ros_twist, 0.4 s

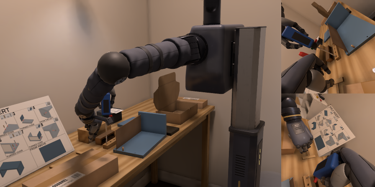R 490 214 218, 1 6 -100, 68 73 4, 35, tips 14 21 124, 24 71 125, 5 71 125, -10 43 56, -22 42 51. L 451 349 108, 34 -3 -94, -29 95 -13, 6, tips 14 -32 125, 15 -62 126, 7 -43 74, -10 -40 66, -22 -39 59. Base. Camera -384 1145 569, 56 -79 -23, -82 -57 -4

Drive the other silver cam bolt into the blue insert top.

right_twist: {linear: {x: -0.007, y: 0.005, z: 0.021}, angular: {x: 0.00, y: 0.00, z: 0.00}}
right_gripper: {position: 0.021}
right_thumb: {thumb_x: 0.000, thumb_y: 0.000, thumb_z: 0.000}
right_index: {index_x: 0.000, index_y: 0.000, index_z: 0.000}
right_middle: {middle_x: 0.000, middle_y: 0.000, middle_z: 0.000}
right_ring: {ring_x: 0.000, ring_y: 0.000, ring_z: 0.000}
right_little: {little_x: 0.000, little_y: 0.000, little_z: 0.000}
left_twist: {linear: {x: 0.000, y: 0.000, z: 0.000}, angular: {x: 0.00, y: 0.00, z: 0.00}}
left_gripper: {position: 0.005}
left_thumb: {thumb_x: 0.000, thumb_y: 0.000, thumb_z: 0.000}
left_index: {index_x: 0.000, index_y: 0.000, index_z: 0.000}
left_middle: {middle_x: 0.000, middle_y: 0.000, middle_z: 0.000}
left_ring: {ring_x: 0.000, ring_y: 0.000, ring_z: 0.000}
left_little: {little_x: 0.000, little_y: 0.000, little_z: 0.000}
cmd_vel: {linear: {x: 0.000, y: 0.000}, angular: {z: 0.000}}
